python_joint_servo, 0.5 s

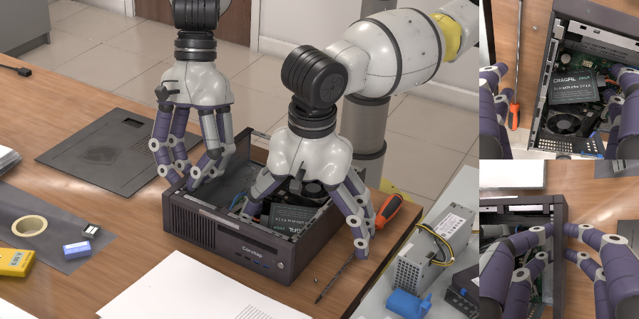R joints 78 -13 -59 28 55 -73 123, 998 122 81, 30 22 -93, 10 -98 -19, 10, tips 29 -18 233, 29 18 233, -29 21 233, -29 -7 233. L joints 80 17 -73 36 -105 95 -55, 945 364 43, -8 -1 -100, 31 -95 -1, 202, tips 30 115 235, 29 -115 234, -29 -116 235, -29 114 236. Torso joints 590. Camera 1924 924 930, -67 -50 -55, -61 79 2
right.servo_j([1.367, -0.230, -1.032, 0.494, 0.954, -1.277, 2.139])
right.gripper.move(0.010)
right.move_thumb(0.029, -0.018, 0.233)
right.move_index(0.029, 0.018, 0.233)
right.move_middle(-0.029, 0.021, 0.233)
right.move_ring(-0.029, -0.007, 0.233)
left.servo_j([1.404, 0.303, -1.279, 0.630, -1.825, 1.653, -0.951])
left.gripper.move(0.202)
left.move_thumb(0.030, 0.115, 0.235)
left.move_index(0.029, -0.115, 0.234)
left.move_middle(-0.029, -0.116, 0.235)
left.move_ring(-0.029, 0.114, 0.236)
torso.move(0.590)

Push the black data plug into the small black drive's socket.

right.servo_j([1.358, -0.213, -1.026, 0.527, 0.957, -1.275, 2.153])
right.gripper.move(0.000)
right.move_thumb(0.029, 0.017, 0.214)
right.move_index(0.030, -0.020, 0.213)
right.move_middle(-0.028, -0.016, 0.215)
right.move_ring(-0.028, 0.017, 0.221)
left.servo_j([1.403, 0.313, -1.280, 0.645, -1.825, 1.656, -0.944])
left.gripper.move(0.201)
left.move_thumb(0.029, 0.115, 0.234)
left.move_index(0.029, -0.115, 0.235)
left.move_ring(-0.029, 0.117, 0.233)
